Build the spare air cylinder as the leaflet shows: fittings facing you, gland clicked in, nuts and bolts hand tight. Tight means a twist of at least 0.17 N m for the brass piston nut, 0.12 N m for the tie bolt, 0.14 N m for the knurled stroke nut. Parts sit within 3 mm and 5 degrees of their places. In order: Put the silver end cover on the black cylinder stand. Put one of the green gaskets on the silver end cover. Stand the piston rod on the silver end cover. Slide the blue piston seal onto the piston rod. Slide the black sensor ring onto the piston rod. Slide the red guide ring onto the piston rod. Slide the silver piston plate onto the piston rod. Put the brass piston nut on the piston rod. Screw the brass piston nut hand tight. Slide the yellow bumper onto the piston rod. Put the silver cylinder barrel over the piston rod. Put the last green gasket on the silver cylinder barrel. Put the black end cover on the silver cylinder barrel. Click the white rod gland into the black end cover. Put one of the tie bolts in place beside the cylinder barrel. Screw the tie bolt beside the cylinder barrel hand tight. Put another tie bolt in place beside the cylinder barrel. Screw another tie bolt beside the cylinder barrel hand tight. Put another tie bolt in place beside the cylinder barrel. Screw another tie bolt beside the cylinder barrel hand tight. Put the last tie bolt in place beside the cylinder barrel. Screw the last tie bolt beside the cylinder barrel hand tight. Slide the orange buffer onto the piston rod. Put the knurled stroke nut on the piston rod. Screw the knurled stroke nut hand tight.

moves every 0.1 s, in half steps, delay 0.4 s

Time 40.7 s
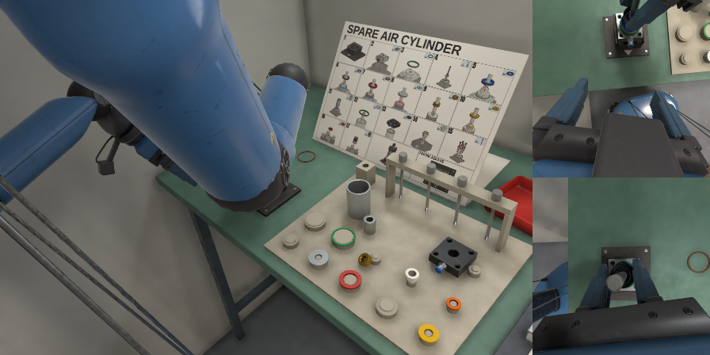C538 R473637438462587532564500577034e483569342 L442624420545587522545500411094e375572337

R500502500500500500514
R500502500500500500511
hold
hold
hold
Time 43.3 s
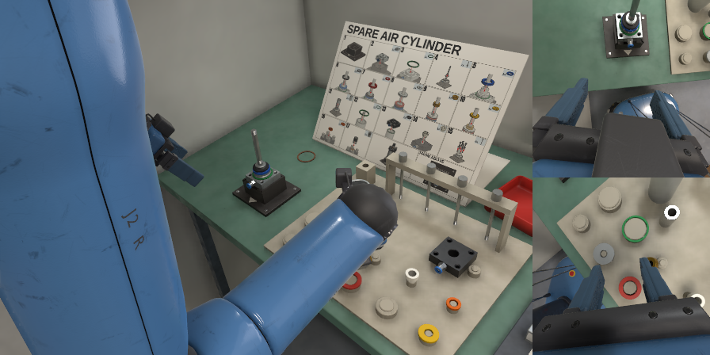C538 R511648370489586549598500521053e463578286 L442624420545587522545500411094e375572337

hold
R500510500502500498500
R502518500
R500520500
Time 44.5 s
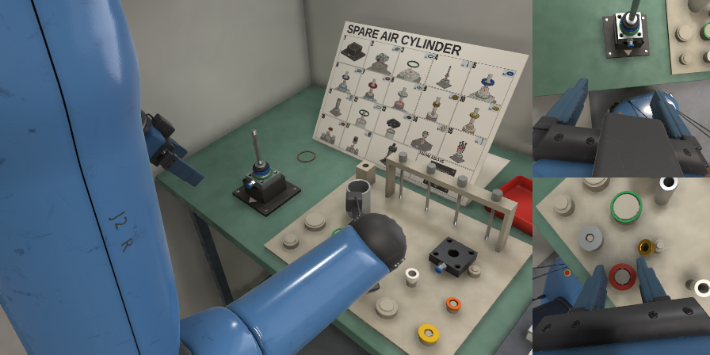C538 R512654368491587549598499519039e463578287 L442624420545587522545500411094e375572337

R497460506500498500500
R481448534500492500500
R464446562500486500500
R455444579500478500500
R450440587500474502500
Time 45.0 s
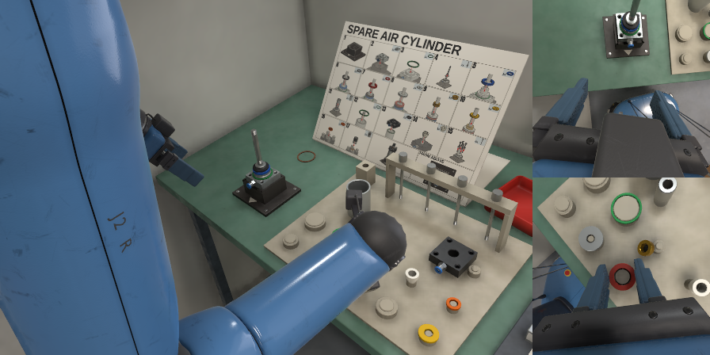C538 R512651368491587549598499519038e462578286 L442624420545587522545500411094e375572337

R450440589500472502500
R450440589500470502500
R448440587500472502500
R448440585500472502500
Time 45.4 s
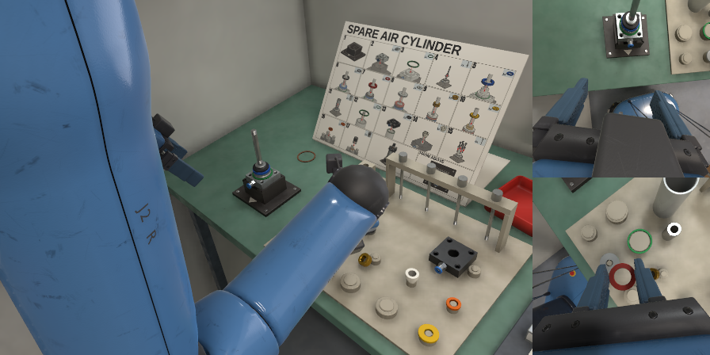C538 R505639382485587547595499531038e470580290 L442624420545587523545500411094e375573337

R448440585500472502500
R450442587502472502500
R450444589502472500500
R450450587500472500500
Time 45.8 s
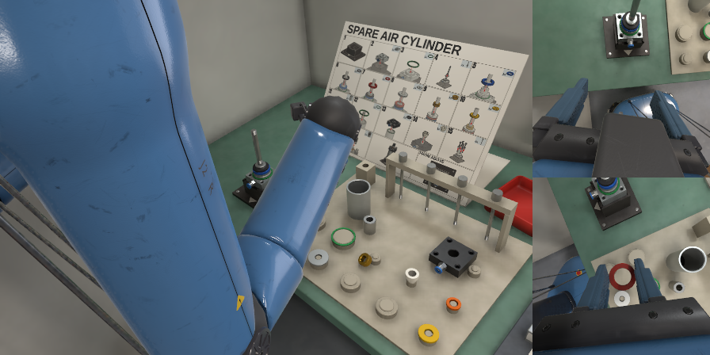C538 R494626401475587543586499550038e478580305 L442624420545587522545500411094e375572337

R450468587500476500500
R454490581500482500500
R466504560500488500500
R478508538502494500500
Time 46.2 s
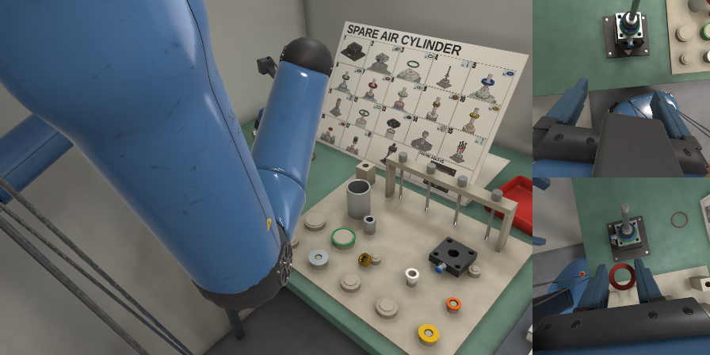C538 R483614421467587537574499568038e482576326 L442624420545587523545500411094e375572337

R490506517502498502500
R498500504
hold
hold
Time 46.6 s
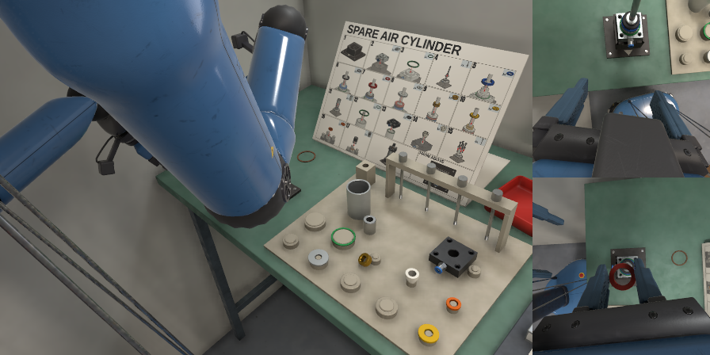C538 R474612436462587532564500577038e483570340 L442624420545587522545500411094e375572337

hold
hold
R500516500
R500536498
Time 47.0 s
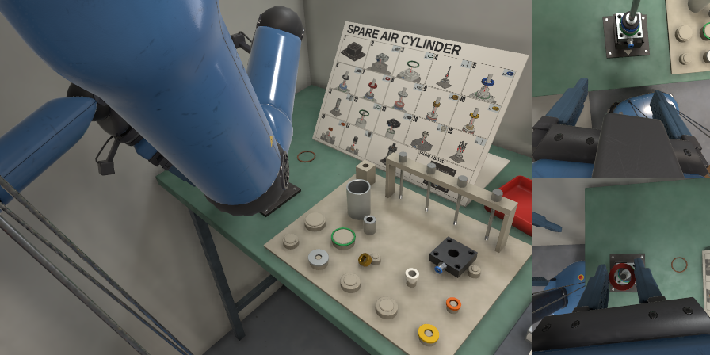C538 R473612438461586532564500577038e483570340 L442624420545587522545500411094e375572337

R500552498
R502562500
R502566500500500498500
R500566500
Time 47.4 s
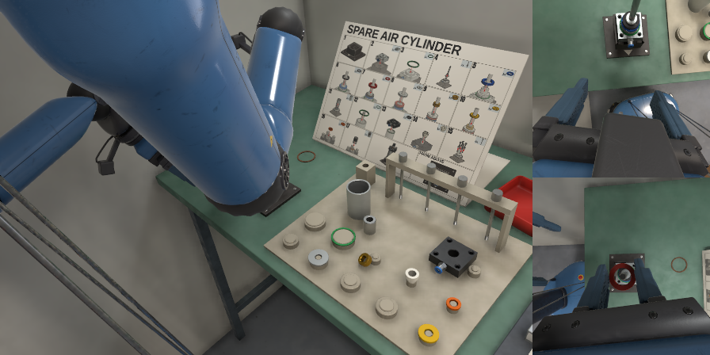C538 R473615438461586532564500577038e483570340 L442624420545587522545500411094e375573337

R500556500
R500544500
R500532500
R500520500
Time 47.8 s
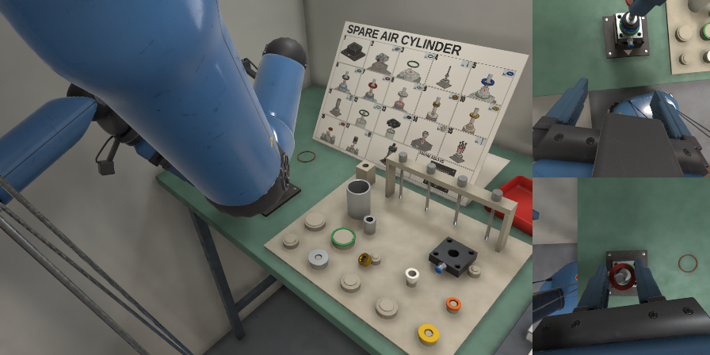C538 R473627438462587532564500577038e483570340 L442624420545587522545500411094e375573337

R500508500
hold
hold
R500500498500500500514
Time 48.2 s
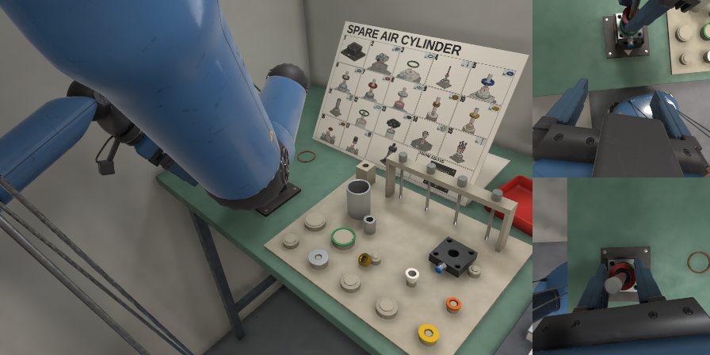C538 R473638438462587532564500577038e483569342 L442624420545587522545500411094e375572337

R500500498500500500510
hold
hold
R504494496
R507484487
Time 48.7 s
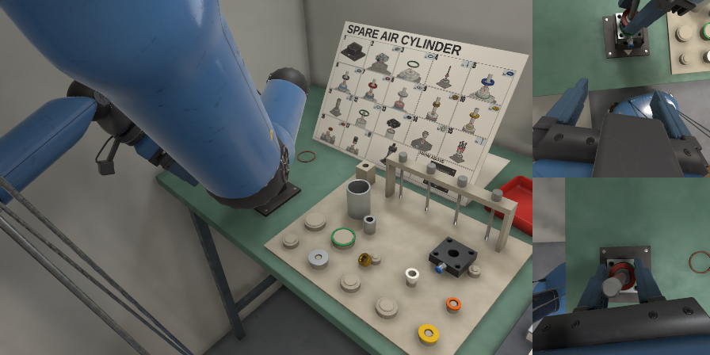C538 R473638438462587532564499577039e483569342 L442624420545587522545500411094e375572337

R517480464500502500504
R530484435500508500500
R540488412500512500500
R545488401500512500500
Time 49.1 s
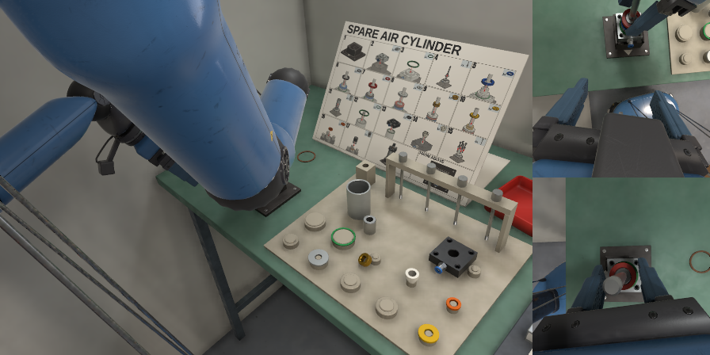C538 R474638437462587532564500577048e483570340 L442624420545587522545500411094e375573337

R548488397500514500500
R548490397498514500500
R546492399498514500500
R546490399500514500500
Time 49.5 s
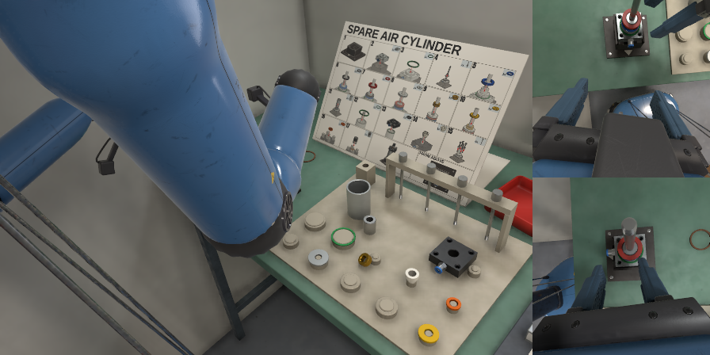C538 R480634422464587535569499573050e482577321 L442624420545587522545500411094e375573337

R547502401500514500500
R543522407500514500500
R531550431498514500500
R517576464498510500500
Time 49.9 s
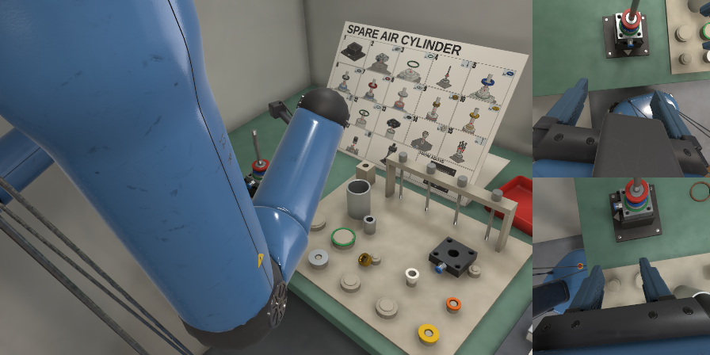C538 R491631399468587538576499565052e477580301 L442624420545587522545500411094e375573337

R507578489500506500500
R502558500500504500500
R502534500
R500514500500502498500
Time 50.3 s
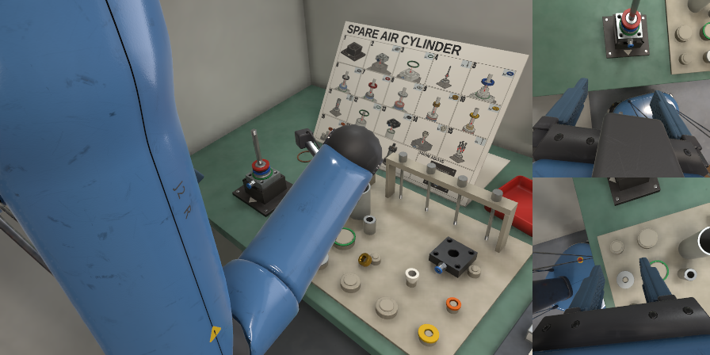C538 R498638382472587541582500557052e471580292 L442624420545586523545500411094e375573337

R500502498
hold
hold
hold
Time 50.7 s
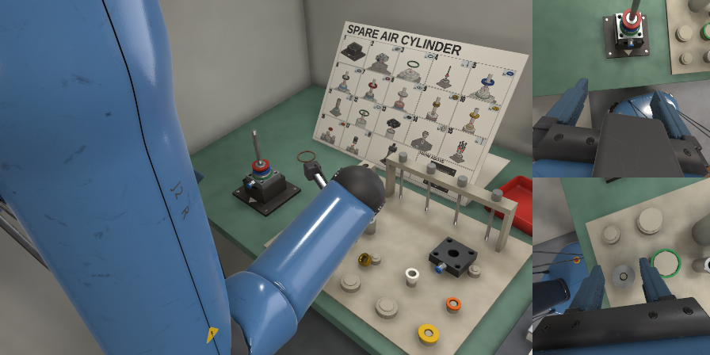C538 R499650382472587542584500555052e471580293 L442624420545587522545500411094e375572337

R500508502
R500516500500500502500
R500518500
R500516500
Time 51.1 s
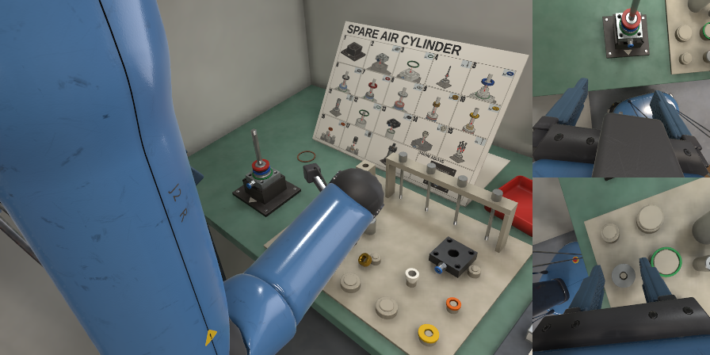C538 R499650382473587542584500555052e471580293 L442624420545587522545500411094e375572337

R500510500
hold
hold
R500498500500500500479
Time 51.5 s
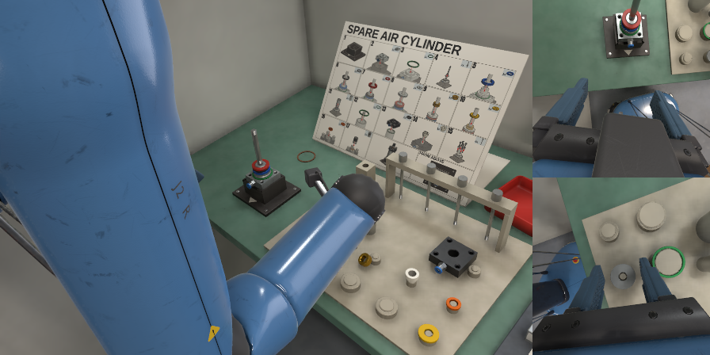C538 R499653382472586542584500555052e472580294 L442624420545587522545500411094e375572337

hold
hold
hold
hold
R500500500
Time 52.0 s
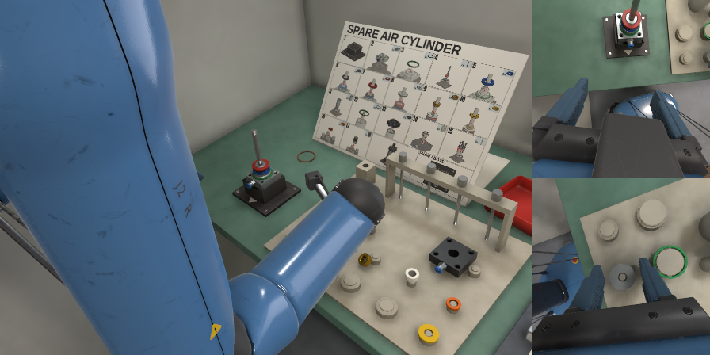C538 R499654382472586542584500555050e472580294 L442624420545587522545500411094e375572337

R500498502500500500492
R497484508500498500500
R492468519500496500500
R482452538500490500500
R471440557500480500500
R465432570498474500500
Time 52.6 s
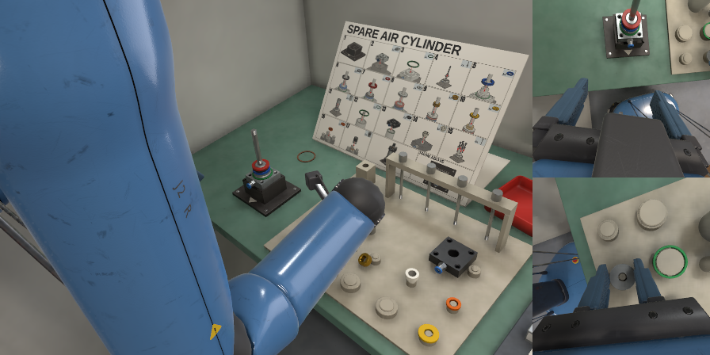C538 R499653382472586542584500555037e472580294 L442624420545587522545500411094e375573337

R463428574500472500500
R463426574500470502500
R463426574500468502500
R463426574500468500500
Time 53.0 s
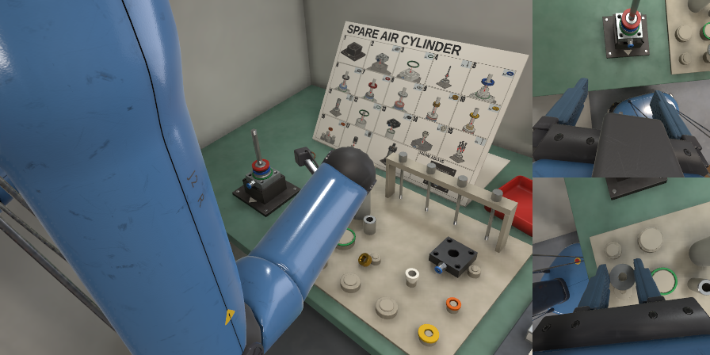C538 R494642392469587539577500563037e477580301 L442624420545587523545500411094e375573337

R463428574500470500500
R461430576500470502500
R461438578500472502500
R462460580500476500500
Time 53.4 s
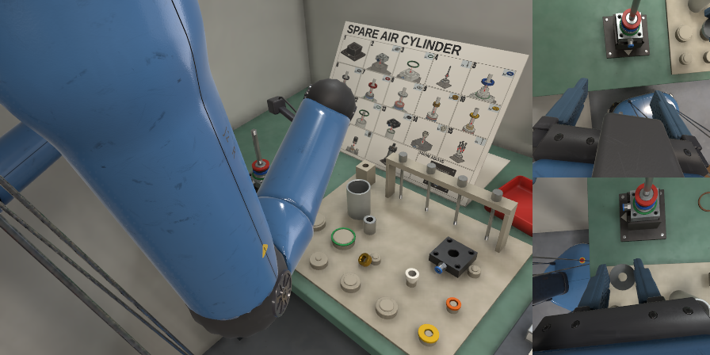C538 R486626408461587530561500579037e482578318 L442624420545587522545500411094e375572337

R463486576500480500500
R474502559500486500500
R484506538502492500500
R492504519
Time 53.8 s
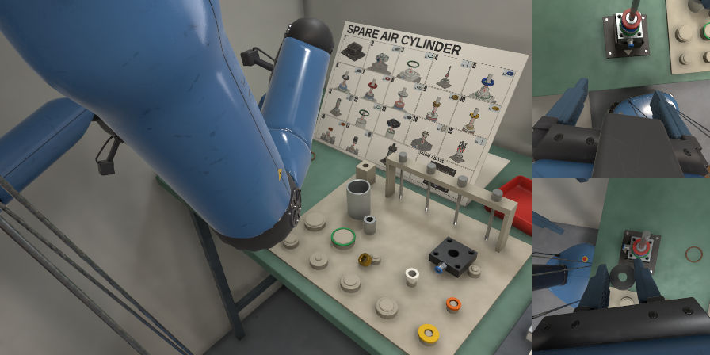C538 R478612426454587521542501591037e485571339 L442624420545587523545500411094e375572337

hold
hold
R502500498
hold
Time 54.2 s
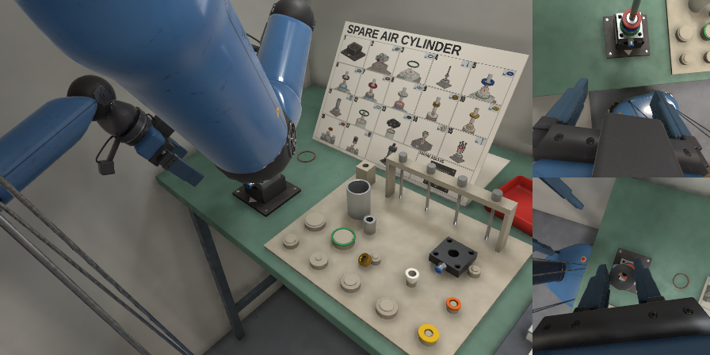C538 R473612437453587516533501594037e485565349 L442624420545587522545500411094e375572337

hold
R500510500500508500500
R502518500500518500500
R502514500500528500500
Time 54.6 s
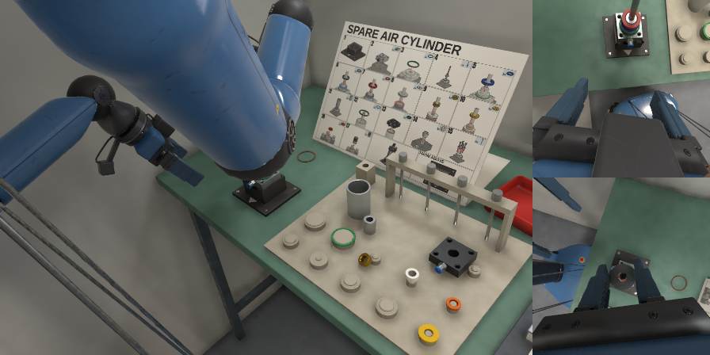C538 R473612437453587517533500594037e485565349 L442624420545587522545500411094e375572337

R502508500500534500500
R500506502500538500500
R502506502500538500500
R502506502500538498500
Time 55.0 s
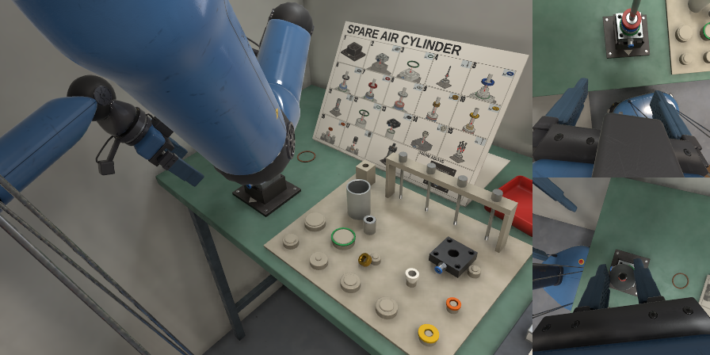C538 R473615437455587521542500591037e485567346 L442624420545587522545500411094e375573337

R502506504500538500500
R502506502500538500500
R502506500500538500500
R502508502500538500500
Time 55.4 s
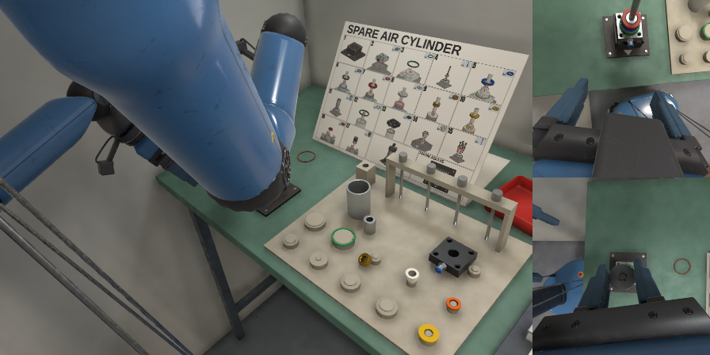C538 R473616438462587533566500575037e482571339 L442624420545587522545500411094e375573337

R502514502500536500500
R500522502500522500500
R500532500500508500500
R502546500500502500504
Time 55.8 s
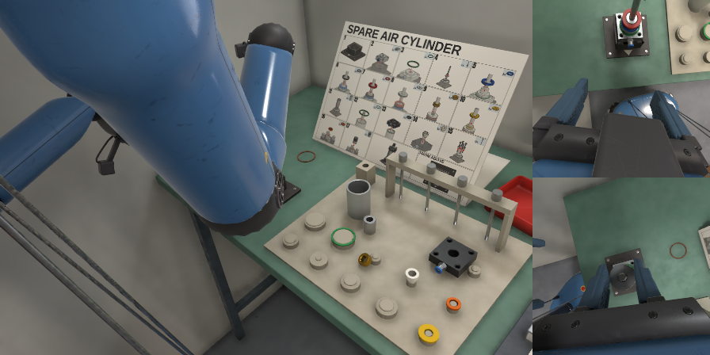C538 R474617438473587542585501553037e480573334 L442624420545587522545500411094e375573337

R502558500
R500558500
R500548500
R500534500
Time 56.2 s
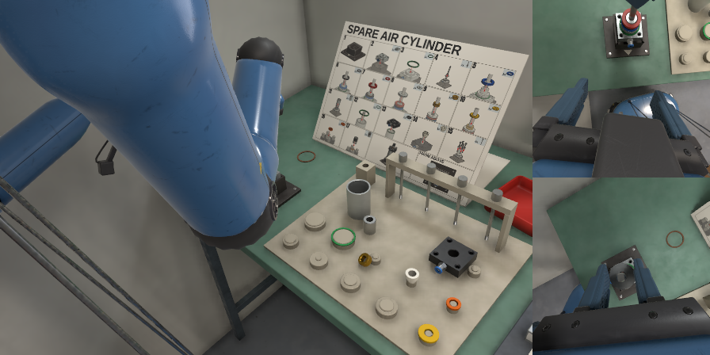C538 R474623438479587545591501541036e479574332 L442624420545587522545500411094e375572337

R500522500
R500510500
hold
hold
